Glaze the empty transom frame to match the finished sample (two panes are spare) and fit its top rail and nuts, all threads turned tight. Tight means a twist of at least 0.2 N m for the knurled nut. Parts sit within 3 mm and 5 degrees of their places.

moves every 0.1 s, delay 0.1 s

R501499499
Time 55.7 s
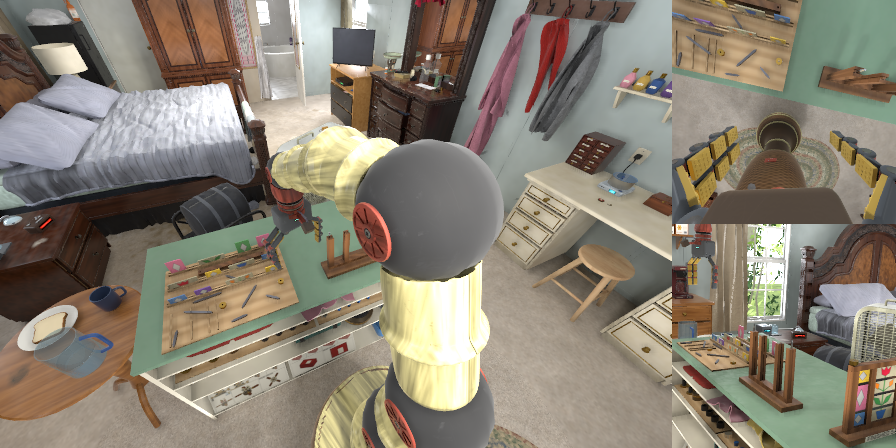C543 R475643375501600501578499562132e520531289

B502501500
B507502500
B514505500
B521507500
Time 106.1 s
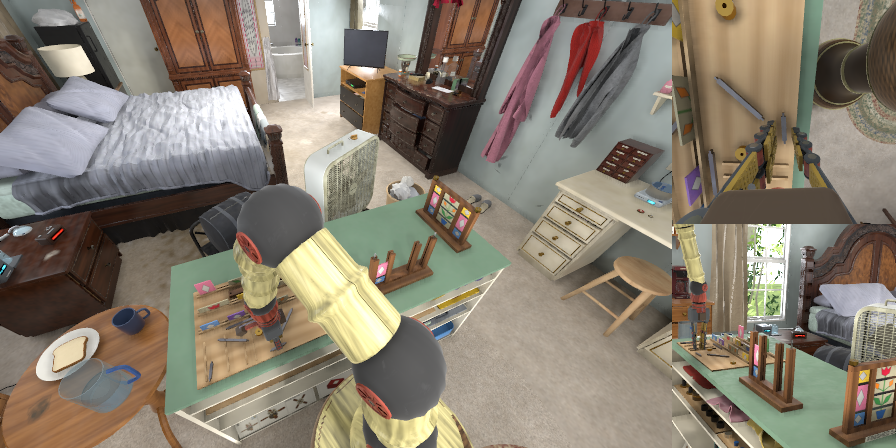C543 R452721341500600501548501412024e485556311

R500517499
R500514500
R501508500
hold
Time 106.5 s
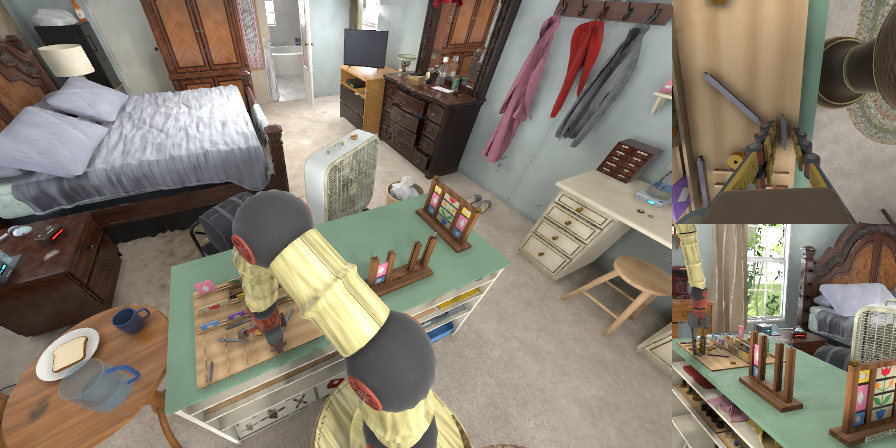C543 R452728340500600500549500413024e482561314

hold
R502498499500500500476
hold
R501499500
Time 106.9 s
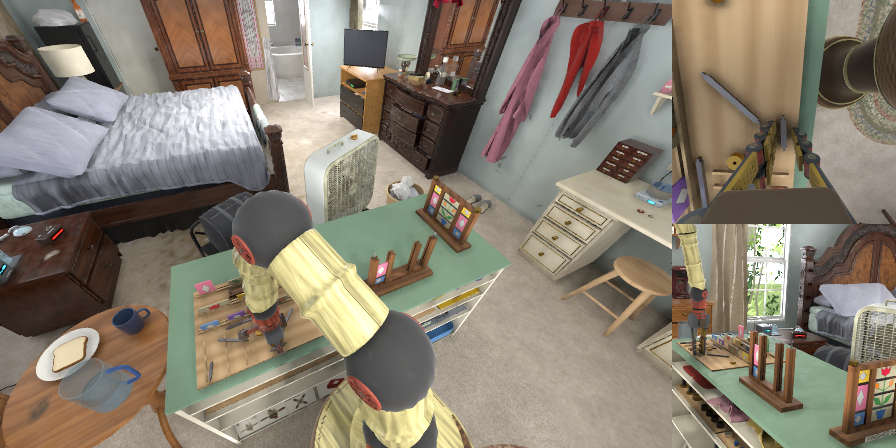C543 R452728340500600500549500413024e481561314

hold
hold
hold
hold
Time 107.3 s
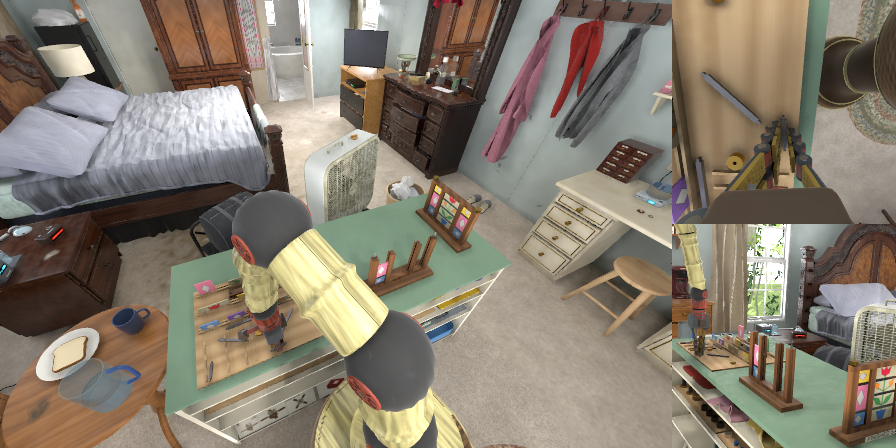C543 R452728340500600500549500413009e481561314

hold
hold
hold
R501494500
R502488500
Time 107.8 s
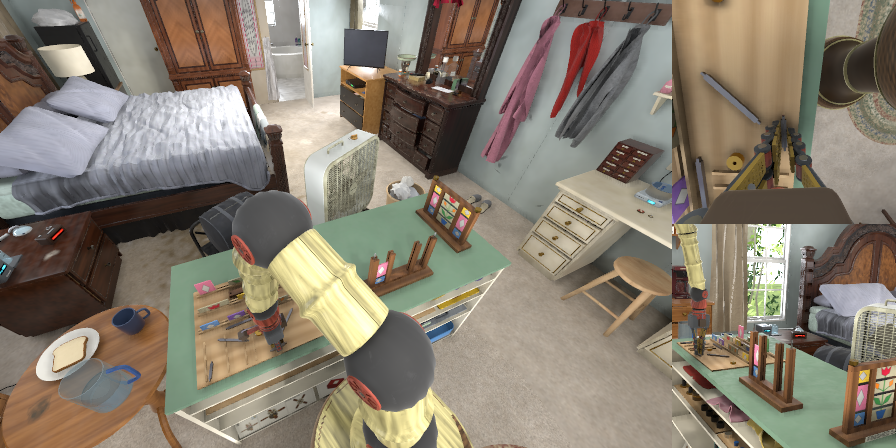C543 R452728340500600500549500413008e481561314

R504479501
R507472503
R513466507
R520464512500501499500
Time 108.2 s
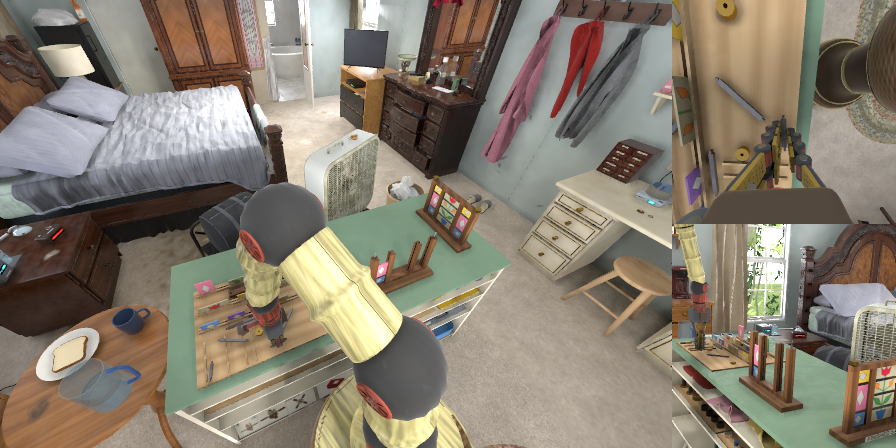C543 R454719341499600501549501413008e487556311

R527464518501501498500
R534468522501501498500
R538470525501501498500
R541472526501501497500
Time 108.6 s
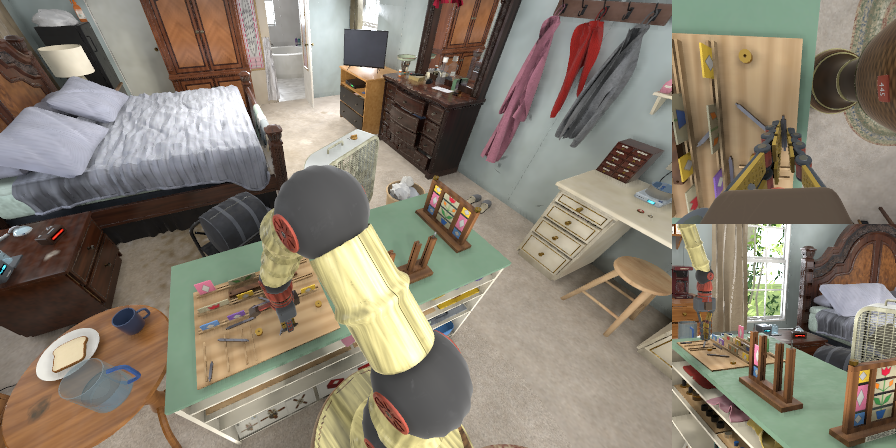C543 R465705349500600502548501412008e499547307

R542473527501502497500
R542473527501502497500
R542473527501501497500
R542472527501501496500
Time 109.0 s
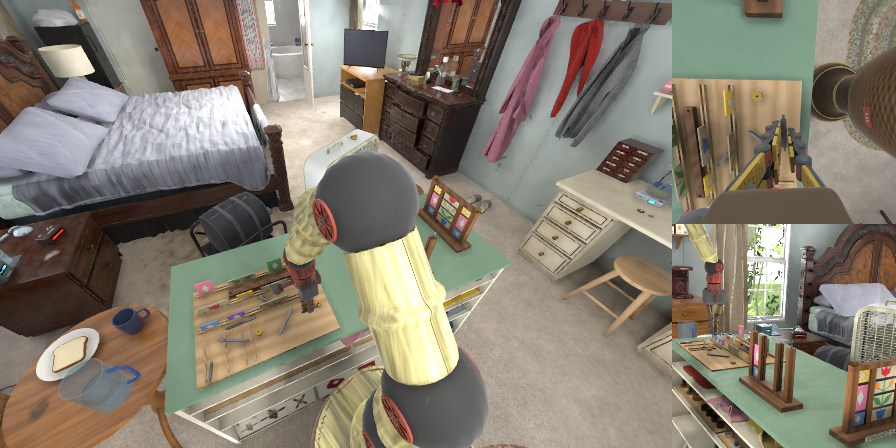C543 R482693360503600503546501411008e511541304

R542472527
R541472527501501497500
R542473527501501497500
R542473527502501497500
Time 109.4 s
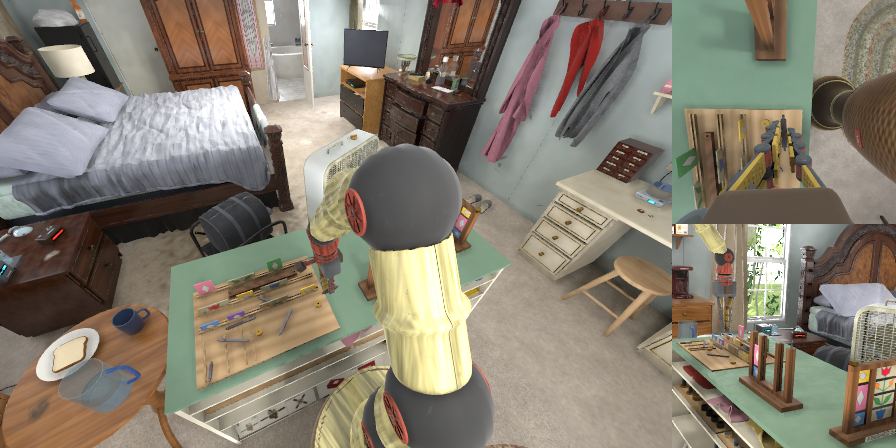C543 R499682372506600503545500410008e519538301

R541473527501502497500
R541472527501502497500
R541472527501501497500
R542473527501501497500
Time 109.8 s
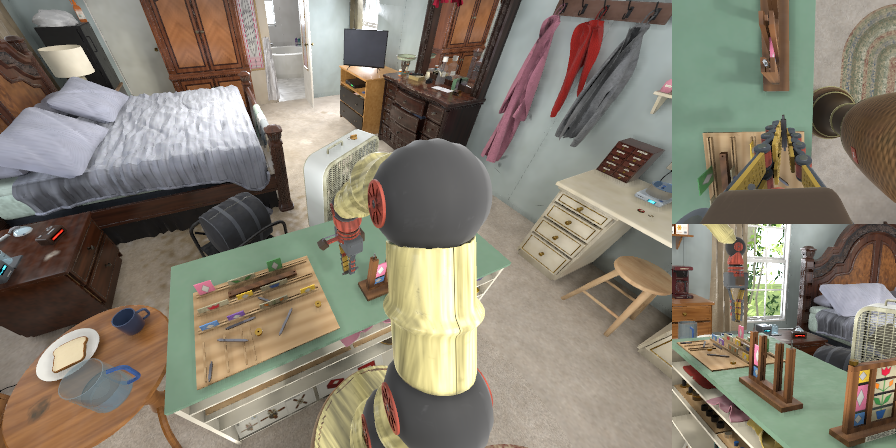C543 R517671383508600504543500409008e525536299

R542474527501501497500
R542476528501501497500
R540483526501501497500
R536491523501501497500
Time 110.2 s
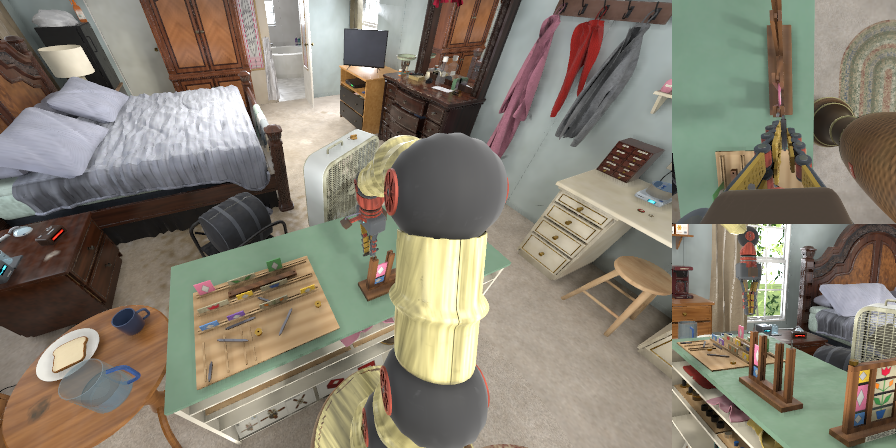C543 R534661395511599505541500409008e529536302

R529503518501501497500
R521513513501501498500
R512522507
R506524503
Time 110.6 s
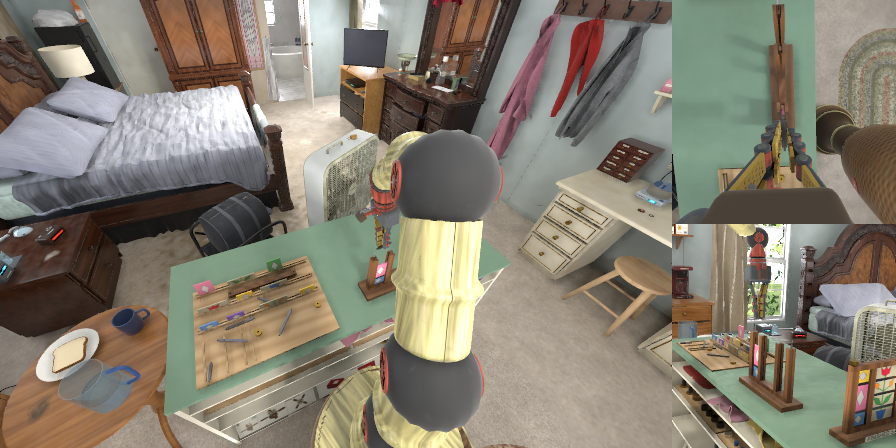C543 R545664402514599505540499408008e531538308

R502519500501500499500
R500513499
hold
R500501498
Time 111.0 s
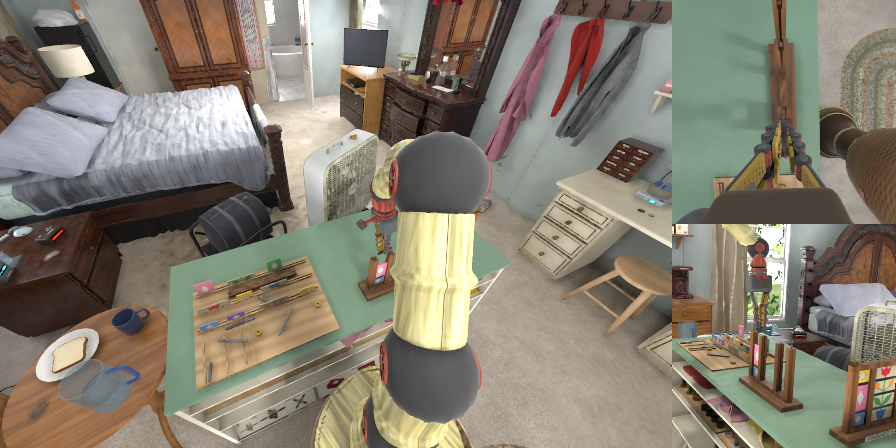C543 R546672402514599506540499408008e532541313

hold
Re499497504
hold
hold
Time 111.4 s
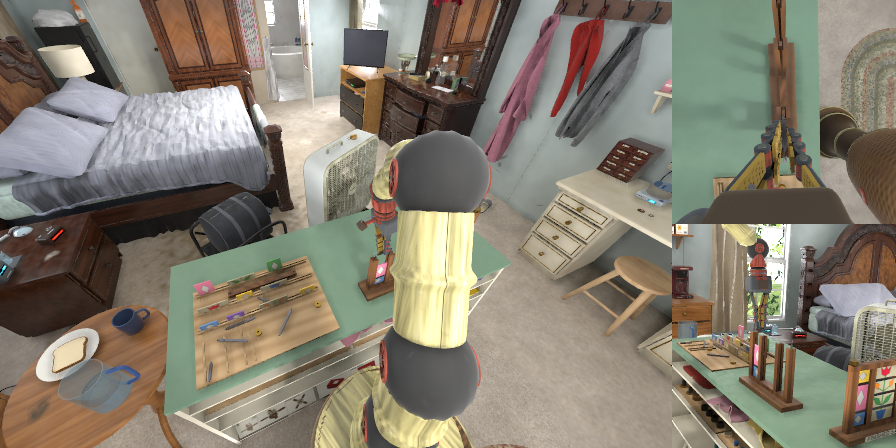C543 R546672402514599506540500408008e532540314

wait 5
R499498497
hold
hold
hold
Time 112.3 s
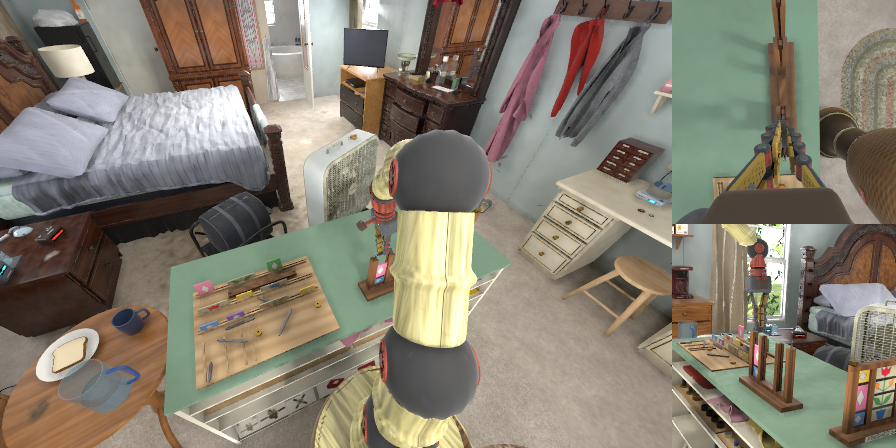C543 R546672402514599506540500408008e532540314

R499501498501500500500
R498504498
R498505497
R499504498
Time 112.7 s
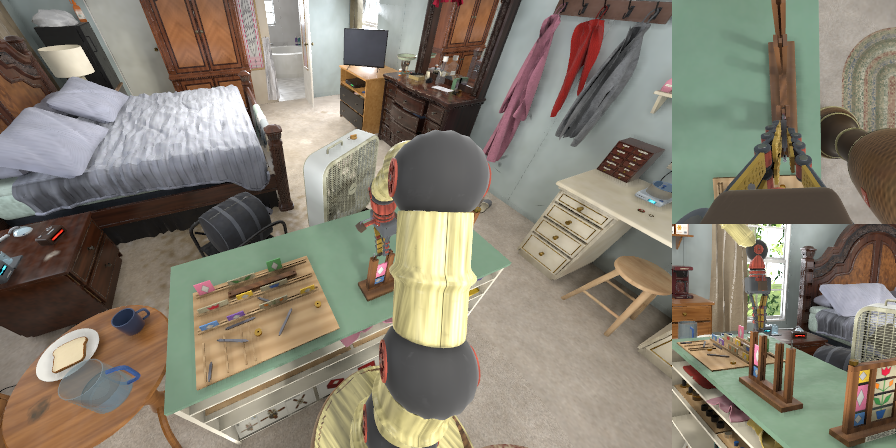C543 R546674402514599507540500408008e532540314

R500505498
R500505498
R500503498
R499500498500500501500
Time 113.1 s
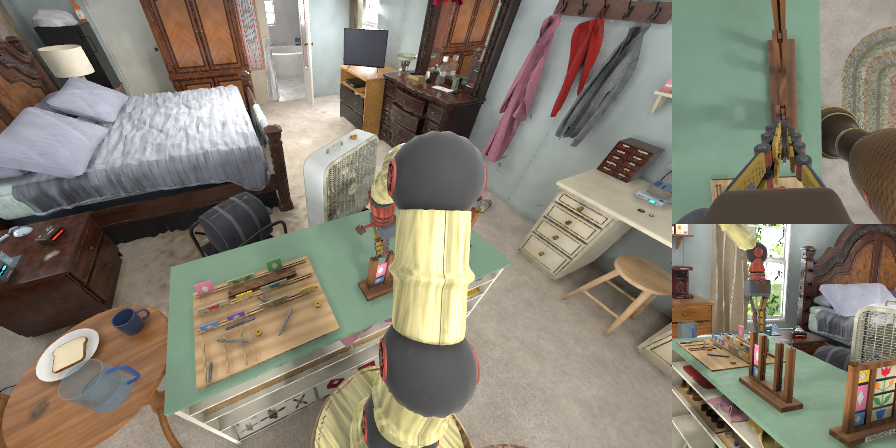C543 R545676402514599507540500408008e532541315

R499500498499500505500
R499501498497500508500
R500503499496500509500
R500505499496500508500
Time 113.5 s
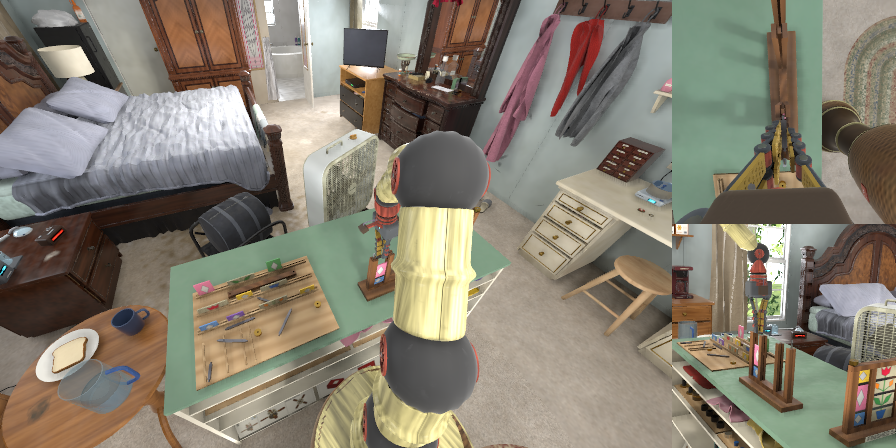C543 R545677402507600504540501408008e533542317

R500509498498500505500
R499513498
R499516498
R499517498
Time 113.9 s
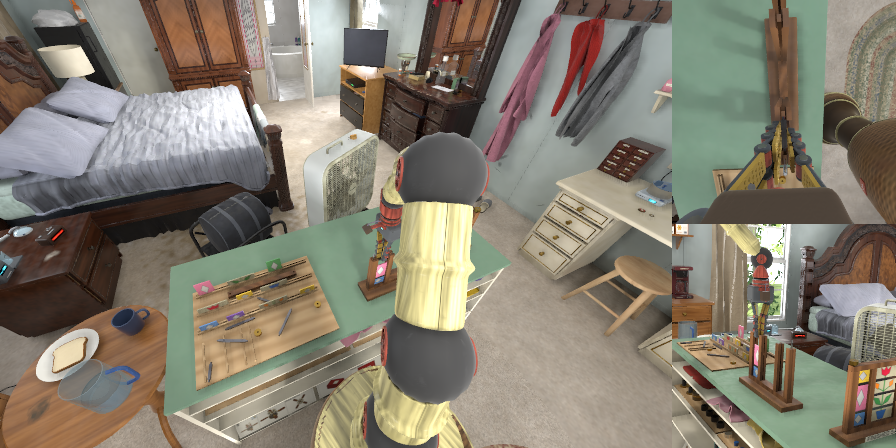C543 R546682402501600501540501408008e535544321

R499516498500500501500
R499512498
R499507497
hold
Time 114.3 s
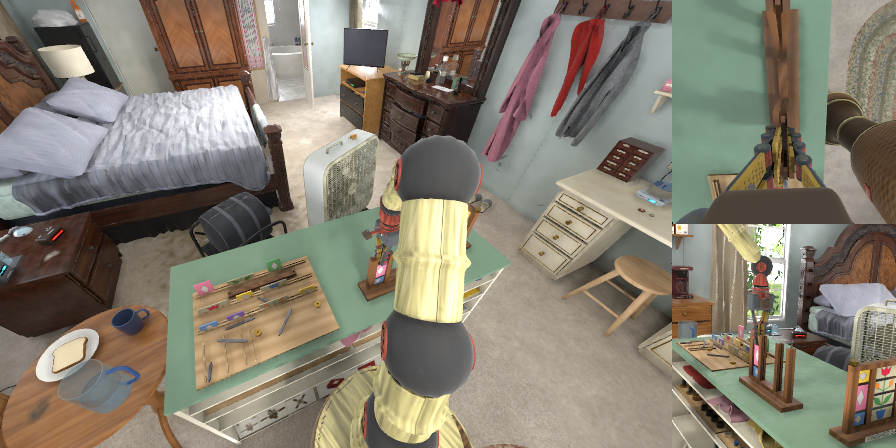C543 R546689402500600501540501408008e536547324

hold
R499499498500500500516
hold
hold
hold
